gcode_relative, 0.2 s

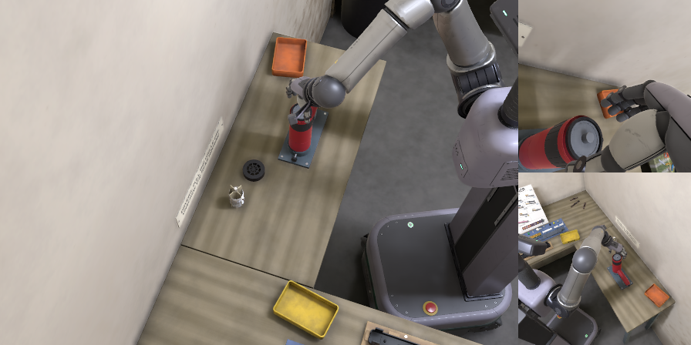R 473 -179 206, 0 0 -100, 34 -94 0, 71, tips 13 -2 105, 18 81 106, 3 81 106, -10 81 102. Camera 627 664 1480, -3 -47 -88, -99 11 -3

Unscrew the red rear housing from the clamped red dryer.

G91 G1 X-0.5 Y-0.3 Z-21.6 A0.1 B-0.1 C-1.7 S70.9
